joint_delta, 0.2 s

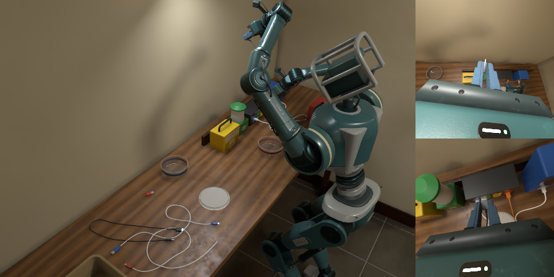R joints 109 60 -108 118 -116 62 63, 526 -236 173, 62 5 -78, 8 -100 0, 15. L joints 136 13 -77 71 -96 96 54, 496 26 575, 77 -7 -63, -9 -100 0, 9. Torso joints 338. Base. Camera -394 1194 1087, 56 -59 -58, -72 -69 0

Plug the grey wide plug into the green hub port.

R465496486496454475523485 L505504489508509492505491 B500500500
